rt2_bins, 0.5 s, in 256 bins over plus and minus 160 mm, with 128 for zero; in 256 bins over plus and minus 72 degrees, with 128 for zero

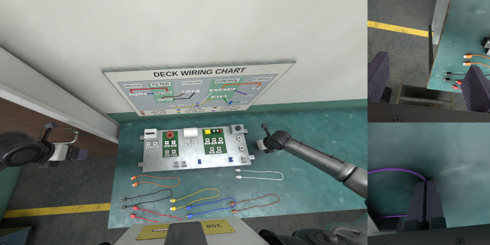R 320 -467 15, 0 0 -100, 10 -100 0, 1. L 300 451 251, 0 0 -100, 0 -100 0, 94. Base. Head -4 69. Camera 216 -4 766, 36 -2 -93, -6 -100 0

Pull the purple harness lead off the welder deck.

0 134 116 128 128 128 135 254 128 128 128 128 128 128 0 128 128 128 128 128
